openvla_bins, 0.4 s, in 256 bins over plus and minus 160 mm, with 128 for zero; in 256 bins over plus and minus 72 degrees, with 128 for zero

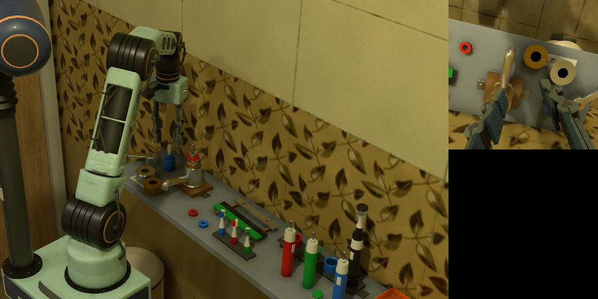R -158 -35 2049, -4 86 50, -94 -21 28, 48. Base. Camera 1181, 3 -86 -50

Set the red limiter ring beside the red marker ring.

178 128 141 126 165 149 88 128 128 128
